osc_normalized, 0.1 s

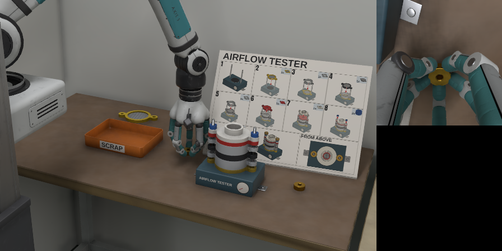R 446 -294 37, -1 0 -100, 58 82 0, 22, tips 0 -18 146, 18 -6 146, 11 16 146, -11 15 147, -18 -6 146. Camera -783 -767 690, 85 33 -40, 37 -93 2

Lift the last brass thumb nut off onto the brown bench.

[0.000, -0.004, -0.034, 0.004, -0.006, -0.004, 0.91, 0.000, 0.000, 0.000, 0.000, 0.000, 0.000, 0.000, 0.000, 0.000, 0.000, 0.000, 0.000, 0.000, 0.000, 0.000]
